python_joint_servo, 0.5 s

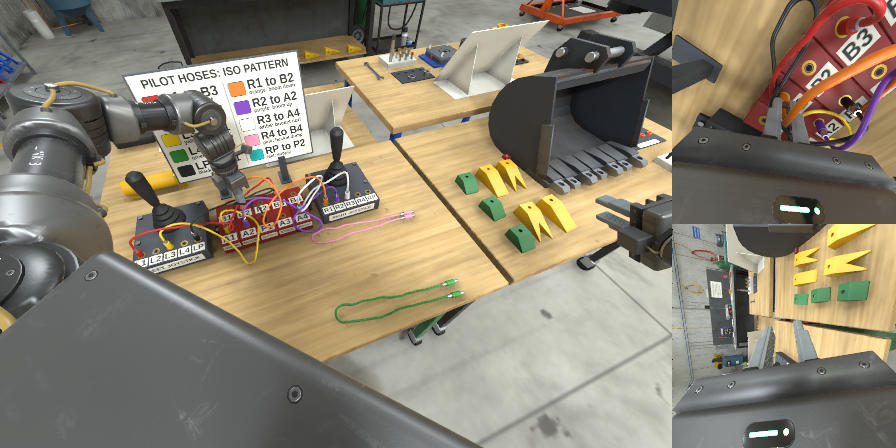R joints 79 65 -88 116 -20 -28 -21, 633 -304 306, 83 35 -44, -19 -56 -81, 27. L joints 83 61 -105 80 -68 1 -91, 490 536 89, 1 0 -100, -33 -94 0, 8. Torso joints 805. Base. Head 25 53. Camera 115 29 693, 55 26 -80, 42 -91 0
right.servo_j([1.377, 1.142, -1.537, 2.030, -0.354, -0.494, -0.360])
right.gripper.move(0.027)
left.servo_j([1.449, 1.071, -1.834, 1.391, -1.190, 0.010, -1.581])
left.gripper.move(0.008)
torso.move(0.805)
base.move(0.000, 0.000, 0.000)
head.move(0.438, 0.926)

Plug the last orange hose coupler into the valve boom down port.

right.servo_j([1.383, 1.129, -1.536, 2.023, -0.365, -0.497, -0.353])
left.servo_j([1.419, 1.052, -1.844, 1.354, -1.163, 0.015, -1.605])
left.gripper.move(0.000)
torso.move(0.804)
head.move(0.437, 0.926)
